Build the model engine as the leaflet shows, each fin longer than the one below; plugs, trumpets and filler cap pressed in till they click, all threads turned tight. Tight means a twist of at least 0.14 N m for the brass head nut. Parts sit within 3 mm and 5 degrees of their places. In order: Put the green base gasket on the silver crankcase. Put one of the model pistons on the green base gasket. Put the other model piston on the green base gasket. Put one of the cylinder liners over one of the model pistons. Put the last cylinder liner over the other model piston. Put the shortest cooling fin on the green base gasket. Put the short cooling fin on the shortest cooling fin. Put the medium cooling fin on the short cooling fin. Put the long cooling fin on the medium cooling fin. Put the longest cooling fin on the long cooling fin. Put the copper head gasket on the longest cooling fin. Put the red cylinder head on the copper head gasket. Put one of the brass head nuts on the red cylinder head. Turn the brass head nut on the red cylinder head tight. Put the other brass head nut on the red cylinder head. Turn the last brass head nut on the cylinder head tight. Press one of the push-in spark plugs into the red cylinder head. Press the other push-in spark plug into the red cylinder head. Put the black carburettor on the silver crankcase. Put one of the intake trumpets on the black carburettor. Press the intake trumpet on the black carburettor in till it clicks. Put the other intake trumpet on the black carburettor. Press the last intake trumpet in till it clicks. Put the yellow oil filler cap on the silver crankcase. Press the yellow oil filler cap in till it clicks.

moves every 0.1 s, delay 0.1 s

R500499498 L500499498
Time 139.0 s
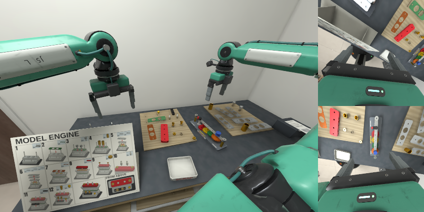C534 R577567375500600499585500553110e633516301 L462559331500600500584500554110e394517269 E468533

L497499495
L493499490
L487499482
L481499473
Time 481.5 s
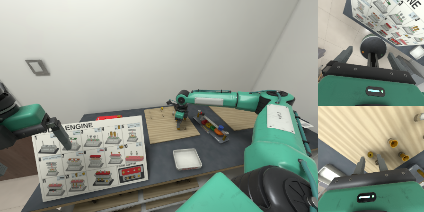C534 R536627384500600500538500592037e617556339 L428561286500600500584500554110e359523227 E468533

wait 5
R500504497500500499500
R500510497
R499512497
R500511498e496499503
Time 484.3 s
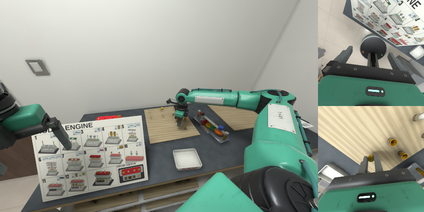C534 R536622384501600500538500592019e617555339 L428561286500600500584500554110e359523227 E468533

R468458497500481499500e477480516
R456468496500468500500
R448474495500465500500
R444476495500467500500
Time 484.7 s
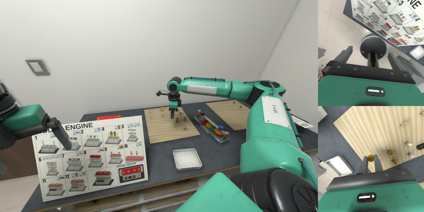C534 R520606383501600500505500600019e608548345 L428562286500600500584500554110e359524227 E468533

R440480495501471501500e449484523
R439485495501473501500e447485520
R444490495500468501500e448491517
R448493496500462501500e453495513
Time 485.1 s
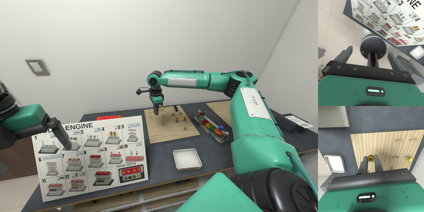C534 R494598381501600501460500592019e587541355 L428562286500600500584500554110e359523227 E468533

R449495496501459501500e452497511
R448496495501458501500e450499509
R445497495500458501500e446502507
R442498496500458501500e443503504
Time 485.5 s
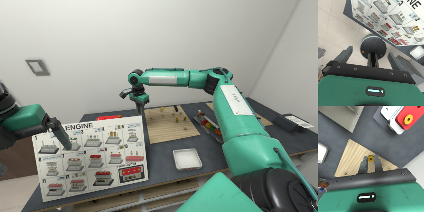C534 R471597379500600500413500550019e566539360 L428562285500600500584500554110e359523227 E468533

R440499496501458501500e441503500
R438499496501459501500
R438499495501459501500
R438499495501459501500
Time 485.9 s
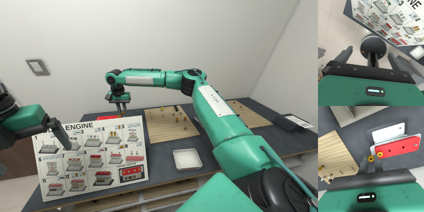C534 R444597377500600499401500488019e539540360 L429562285500600500584500554110e359523227 E468533

R439499496501461501500e434507481
R444499497501463501500e437505476
R461499497501466501500
R478500498501472501500
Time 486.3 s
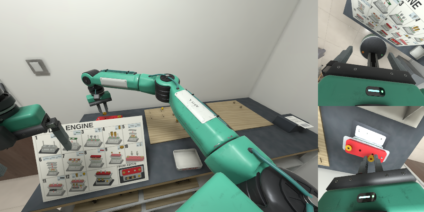C534 R418597375501600499424500435019e511543352 L429562285500600500584500554110e360523227 E468533

R482502500501484501500
R480506500
R486510499
R496510499
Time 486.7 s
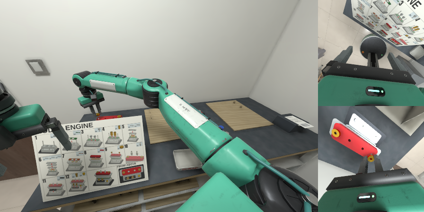C534 R409599375500600500439500421019e499546346 L429561285500600500584500554110e360523227 E468533

R502505500
hold
hold
hold
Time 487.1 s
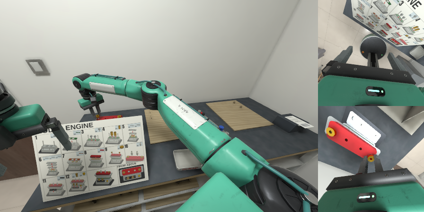C534 R408601375500600500439500421019e498548345 L429562285500600500584500554110e360523227 E468533

hold
hold
R503499500
R504500500
hold
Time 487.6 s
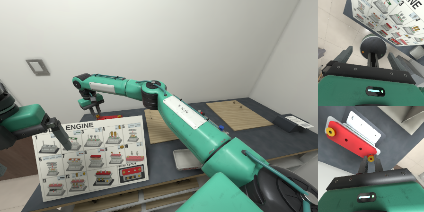C534 R409601375500600500439500421019e498548346 L429562285500600500584500554110e360523227 E468533

hold
hold
hold
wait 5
Re496495497
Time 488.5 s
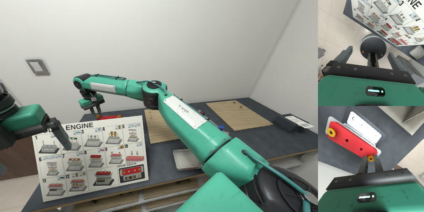C534 R409601375500600500439500421019e499548346 L429562285500600500584500554110e360523227 E468533

Re496488495
hold
hold
hold
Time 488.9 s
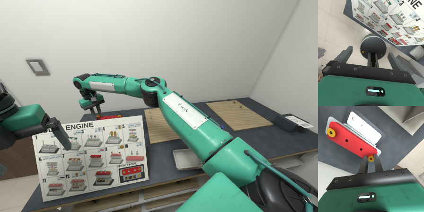C534 R409601375500600500439500421019e498544345 L429561285500600500584500554110e360523227 E468533

hold
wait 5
R501502500
R500506500e493504497
R500506500501500499500e493502495
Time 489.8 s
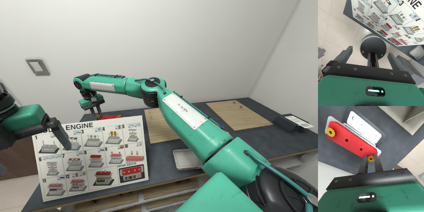C534 R409602375500600500439500421019e498545345 L429561285500600500584500554110e360523227 E468533

R501504500
R502502499
hold
hold
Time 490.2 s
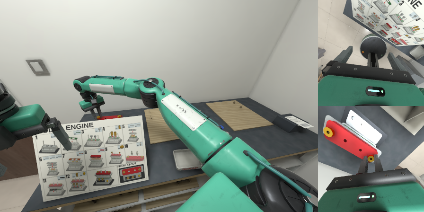C534 R409604376501600501439501421019e497545345 L429562285500600500584500554110e360523227 E468533

hold
R501500500500515501500
R501500500500532501500
R501500500500542500500e496501497
R501500500500548500500
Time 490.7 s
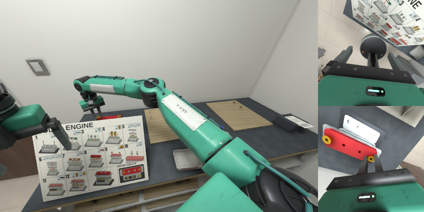C534 R409604376501600501422501437019e497545345 L429562285500600500584500554110e360523227 E468533

R501500500500551501500e498498498
R501500500500551501500
R501500500501551500500
R501500500501551500500e495499497
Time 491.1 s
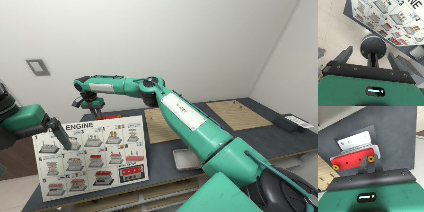C534 R409604376500600501400500508019e497544345 L428562285500600500584500554110e360523227 E468533

R501500500500552500500
R501500500500552500500e495499496
R500500500501551500500
R500500500501551500500
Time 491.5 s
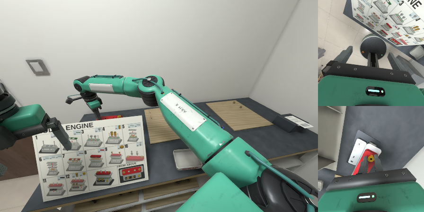C534 R409604376501600501435500576019e497542344 L429562285500600500584500554110e359523227 E468533

R500500500501551501500e496498497
R500500500501552501500
R500500500501552501500e496498497
R500500500501551501500
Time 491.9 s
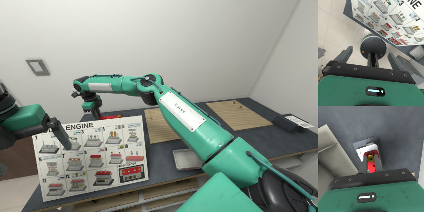C534 R409604376502600501508499600019e496541343 L428562286500600500584500554110e359523227 E468533

R500500500501551500500e495498495
R500500501501551500500
R500500501501552500500
R500500501501552500500e496499495
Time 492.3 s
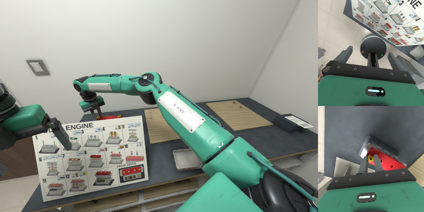C534 R409604376502600500576498565019e495539342 L428562286500600500584500554110e359524227 E468533

R500500501501551500500
R501500501501552500500
R501500501501552500500e496497496
R501500501501552500500
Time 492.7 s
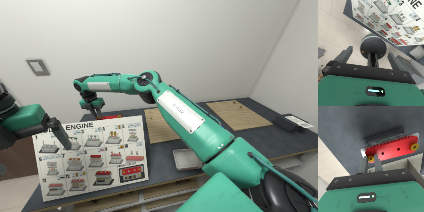C534 R409604375502600500600498492019e495538341 L428561286500600500584500554110e360523227 E468533

R501500501501551500500
R501500501501551500500
R501500500501551500500
R501500500501550500500
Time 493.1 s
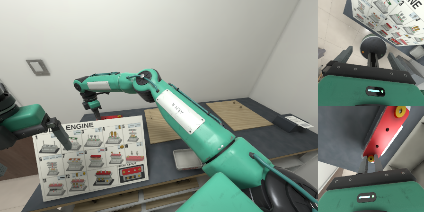C534 R409604376501600500565499424019e494536340 L429562286500600500584500554110e360523227 E468533

R501500500501545500500
R501500500501537500500
R501500500500521500500
R501499500500507500500
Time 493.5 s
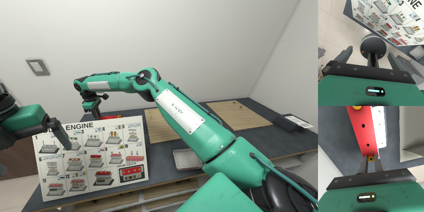C534 R409604376501600500503500400019e494535340 L429562285500600500584500554110e360523227 E468533

hold
hold
hold
R501500500500499501510
hold
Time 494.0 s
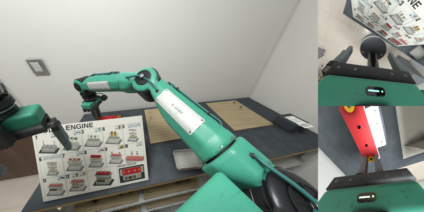C534 R409604376501600500496500400019e494535340 L429562285500600500584500554110e360523227 E468533

hold
R502499499
hold
R502499499
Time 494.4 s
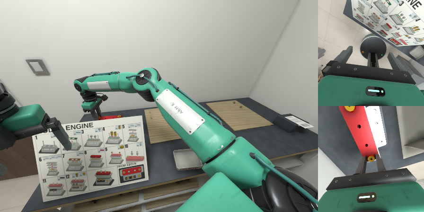C534 R409605376501600500497500400029e495535340 L429562285500600500584500554110e360523227 E468533

R502501499500498500500
R502501499500485500500
R501500499500470500500e496506499
R502499499500458500500
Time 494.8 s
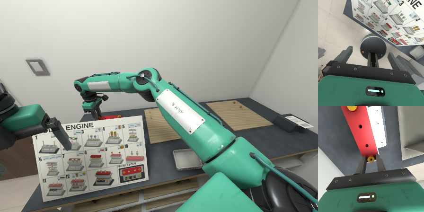C534 R409605375501600500507500400029e495536340 L429562285500600500584500554110e360523227 E468533

R502499499500451500500
R502499500500448500500e498508500
R501499500500448500500
R501499499500449500500
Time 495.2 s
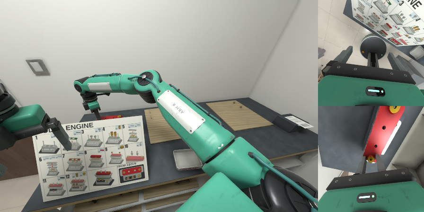C534 R409605375501600500570499429029e495537341 L429562285500600500584500554110e360523227 E468533

R502499499500449500500e498507501
R502499499500448500500
R502498499500448500500
R502499499500448500500e498507501
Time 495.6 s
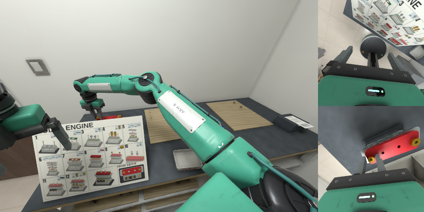C534 R409605375502600501600498500029e496539342 L429562285500600500584500554110e360523227 E468533

R501499500500448500500
R501499500500448500500e497506499
R502500500500449500500
R502499499500449500500
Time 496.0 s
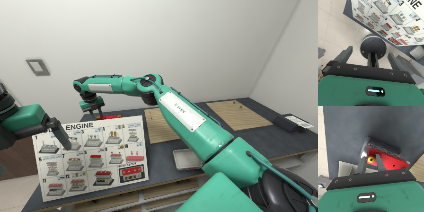C534 R409605376501600502570498572029e496541343 L429561285500600500584500554110e360523227 E468533

R502499499500448500500e497506501
R502499500500448500500
R501498500500448500500e496505499
R501499499500448500500
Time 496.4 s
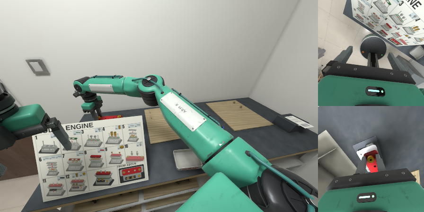C534 R409605376501600502498498600029e497543344 L429562285500600500584500554110e360523227 E468533

R501499499500449500500
R502500499500449500500e497506500
R502499499500448500500
R502498500500448500500
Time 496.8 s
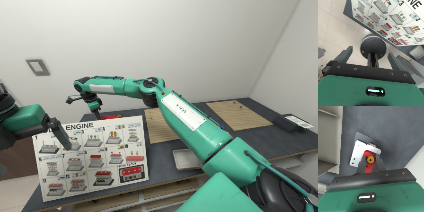C534 R409605375501600501427500569029e497544344 L429562285500600500584500554110e360523227 E468533

R502499500500448500500e497505499
R501499500500448500500
R501499499500448500500
R501500499500449500500e498505498
